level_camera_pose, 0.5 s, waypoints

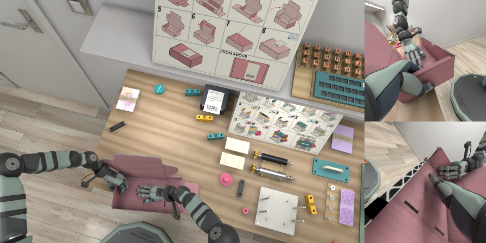R -133 1220 102, -12 99 3, -98 -12 17, 26, tips 47 87 63, 23 121 80, 4 130 84, -15 122 81. L -295 1176 117, 0 84 -54, -100 5 7, 8, tips 13 -28 103, 18 -48 104, 4 -50 103, -10 -50 102. Base. Camera 1980, -1 94 35, 100 1 0
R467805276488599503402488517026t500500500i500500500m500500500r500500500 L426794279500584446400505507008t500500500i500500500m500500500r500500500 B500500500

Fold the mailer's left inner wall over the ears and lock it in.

R469808275494600500402494519011i499499501m498469522r500499501 L426793279500582443400505506000t506464479i498519491m500508497r500504498
